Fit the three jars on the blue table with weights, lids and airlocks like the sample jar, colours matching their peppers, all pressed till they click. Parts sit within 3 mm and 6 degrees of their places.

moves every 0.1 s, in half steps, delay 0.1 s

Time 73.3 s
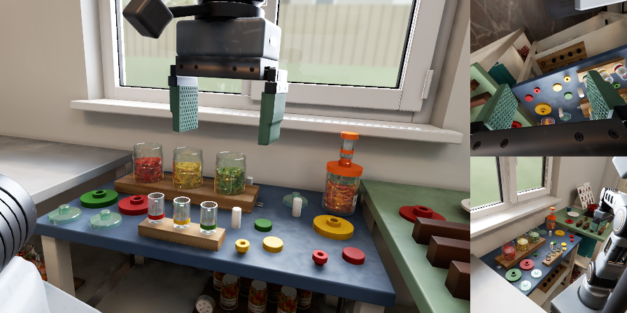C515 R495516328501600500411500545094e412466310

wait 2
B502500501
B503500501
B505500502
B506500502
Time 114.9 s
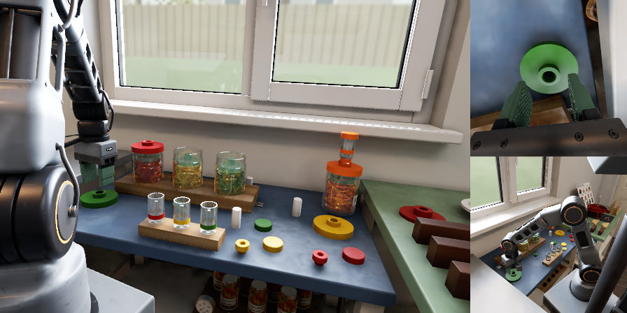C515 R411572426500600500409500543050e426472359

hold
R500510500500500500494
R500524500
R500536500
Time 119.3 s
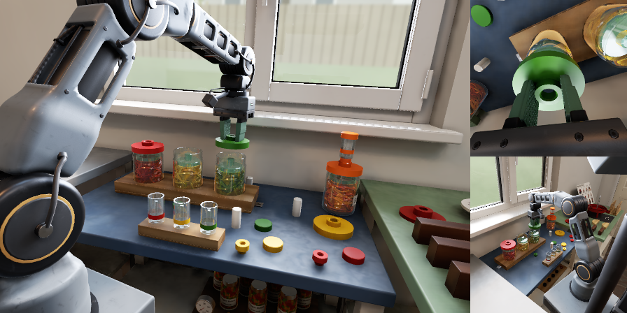C515 R498540437500600500409500543032e455477364

hold
R500516500
R499532501
R499538501500498500500
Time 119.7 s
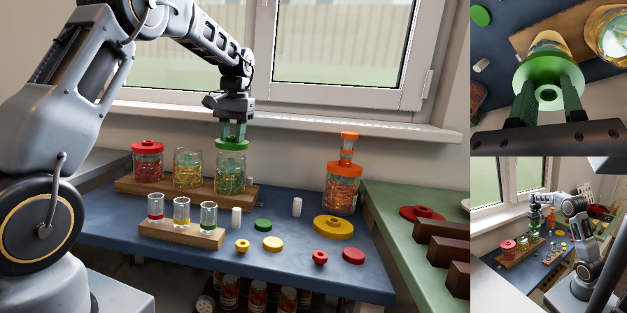C515 R497542437500600500409500542032e455477364

R499532499
R499526499
R500524500
R501524501
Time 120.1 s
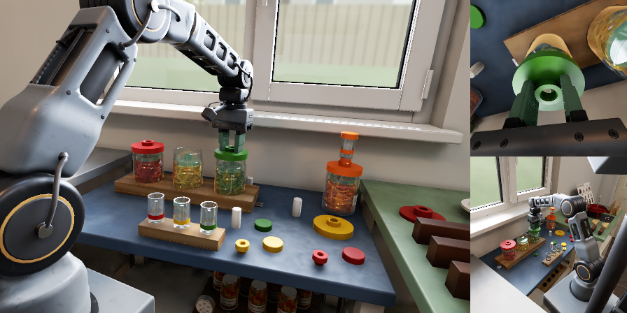C515 R497549437500600500409500542032e456478365

R500524500
R500526500
R500536500
R500536500
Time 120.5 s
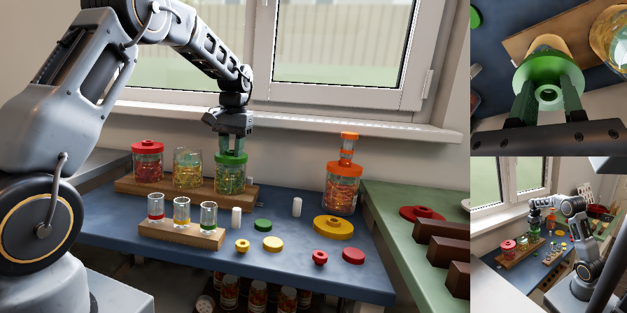C515 R497551437500600501409500542032e456478366

hold
hold
R500518500499500501510
R500504500
R500500500
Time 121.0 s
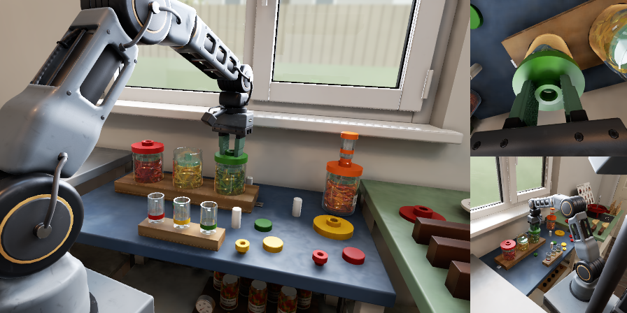C515 R497551437500600501409500542032e456478366

hold
hold
R500496500
R500478500
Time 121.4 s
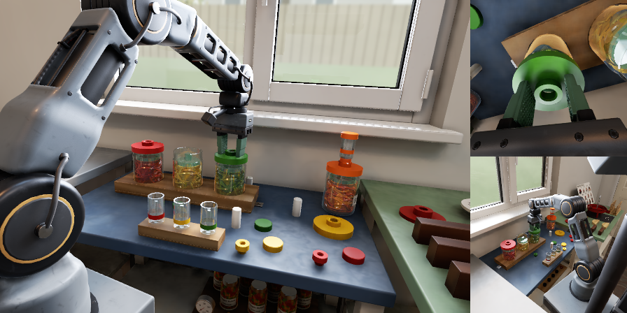C515 R497551437500600500409500542042e456478366

R503460497500500500508
R516452491
R535458482
R558484469
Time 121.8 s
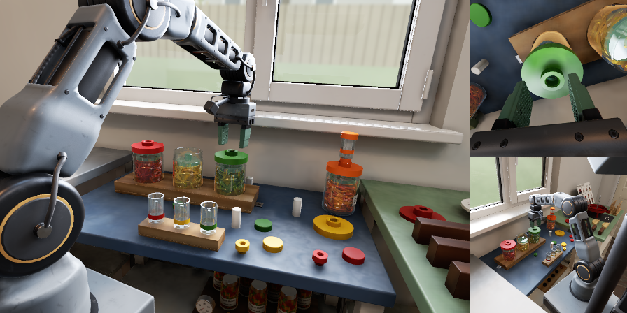C515 R499543436500600500409500542050e456477364

R577512457
R586534451
R586544451
R583550451
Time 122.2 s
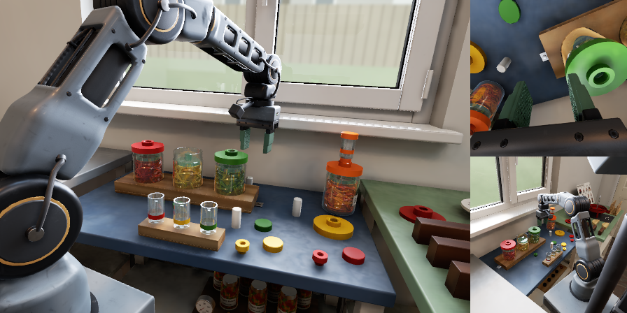C515 R515546427500600500409499542050e462478362

R584552453
R584550453
R584550453
R583552451
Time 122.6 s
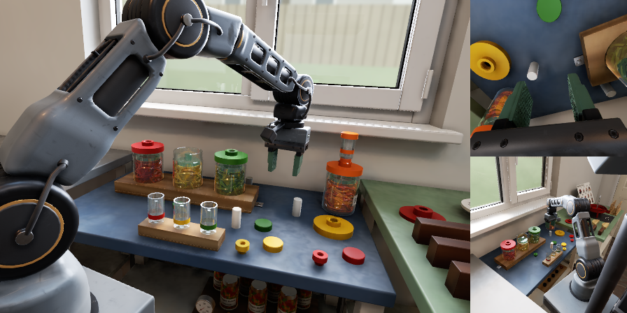C515 R533556416500600500409499542050e471483362

R584552453
R581550453
R578546455
R564538463
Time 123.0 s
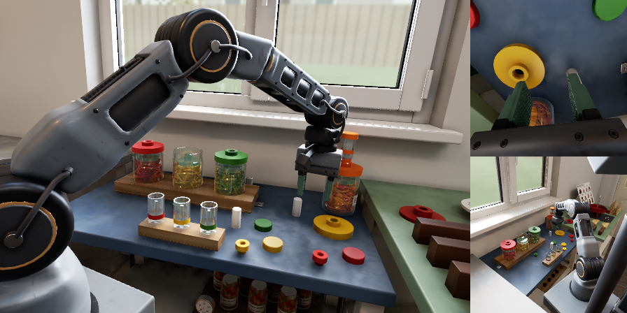C515 R550567406500600500409500542050e482491361

R546528474
R523514487
hold
hold
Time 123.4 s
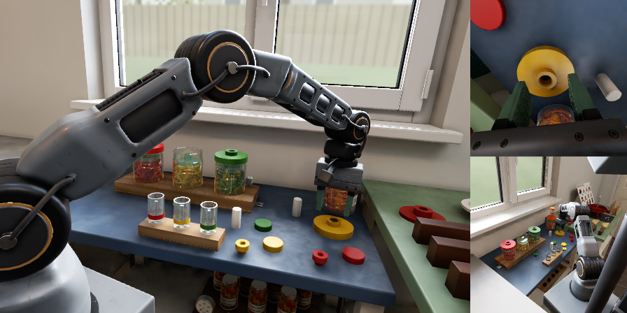C515 R558572402500600500409500542050e489497360

hold
R506510503500500500494
R510522505
R510536505
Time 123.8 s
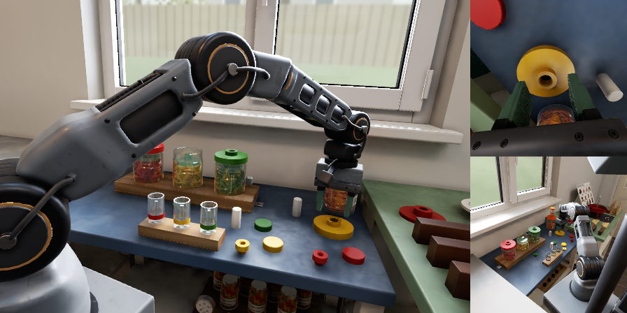C515 R559573402500600500409500542050e489498360

R507540502
R503534500
R501522501
R500510500
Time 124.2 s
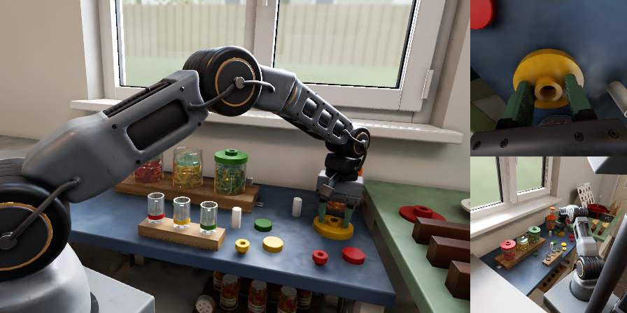C515 R560580402500600500409500542044e491502361

hold
hold
R500502500500500500476
hold
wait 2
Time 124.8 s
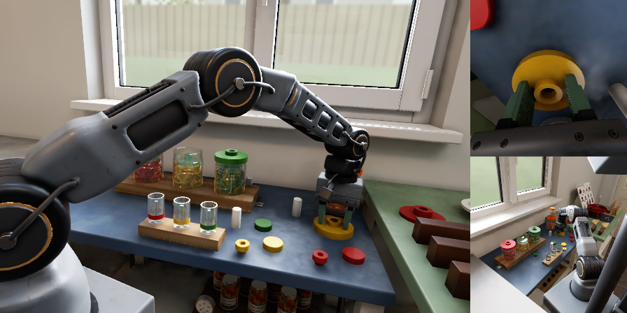C515 R560581402500600500409500542044e491502361

hold
hold
R500498500
R500478500
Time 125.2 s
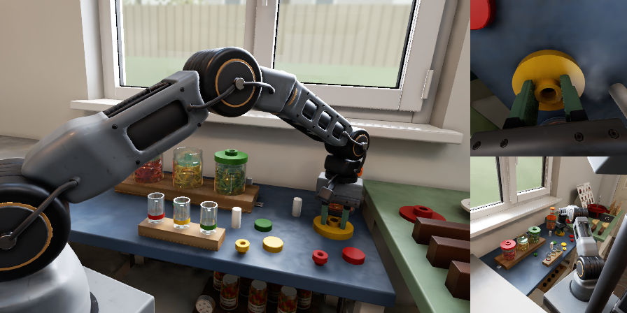C515 R560581402500600500409500542032e491502361

R500450500
R500416500
R499396501
R493384504
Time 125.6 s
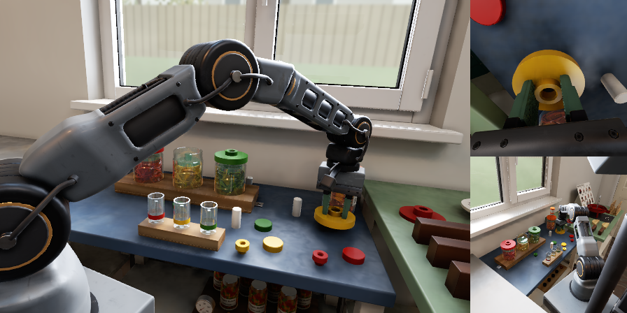C515 R560574402500600500409500542032e490499360

R483386508
R462398518
R439414528
R415442537
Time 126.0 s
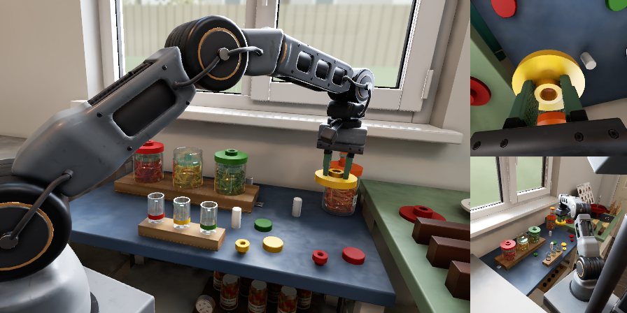C515 R556549404500600500409500542032e484492359

R400466542
R395486548
R393496549
R392502548
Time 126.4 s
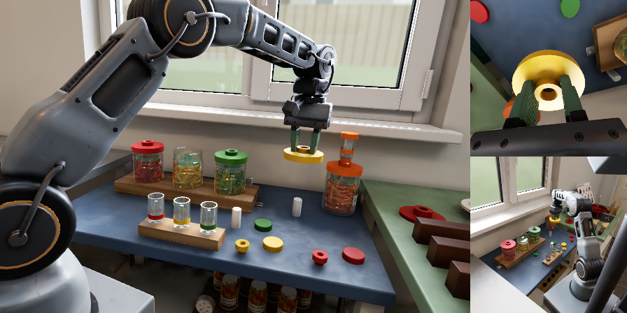C515 R537540413501600500409500542032e472482359

R392500548
R393500549
R393500549
R392500548
